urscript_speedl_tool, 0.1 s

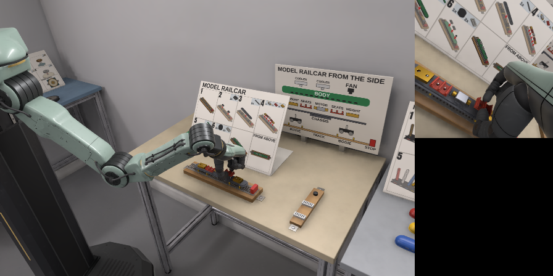R 4 669 870, 2 100 2, 66 -3 75, 7, tips 22 37 129, 24 73 130, 8 54 76, -14 51 68. Base. Camera 723, -6 51 86, 99 12 0

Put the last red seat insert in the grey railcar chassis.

speedl(in_tool([-0.003, -0.003, 0.019, 0.00, 0.00, 0.00]), a=5)
rq_move(255)
set_thumb([0.000, 0.000, 0.000])
set_index([0.000, 0.000, 0.000])
set_middle([0.000, 0.000, 0.000])
set_ring([0.000, 0.000, 0.000])
set_base([0.000, 0.000, 0.00])
